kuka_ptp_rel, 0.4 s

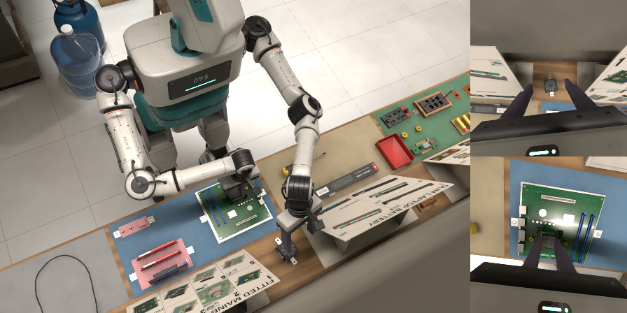R joints 70 10 -81 93 -110 96 82, 411 16 39, 1 0 -100, -2 -100 0, 31. L joints 84 5 -60 53 -130 96 49, 671 85 194, 34 6 -94, 17 -99 0, 84. Torso joints 350. Base. Camera 770 -302 1335, -34 27 -90, 46 89 9

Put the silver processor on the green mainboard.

R: PTP_REL {A1 -0.60, A2 0.08, A3 -0.43, A4 -0.54, A5 -0.39, A6 -0.78, A7 -0.59}
R: GRIP(41.1)
L: PTP_REL {A1 0.01, A2 -0.04, A3 -0.01, A4 -0.08, A5 -0.01, A6 -0.02, A7 -0.02}
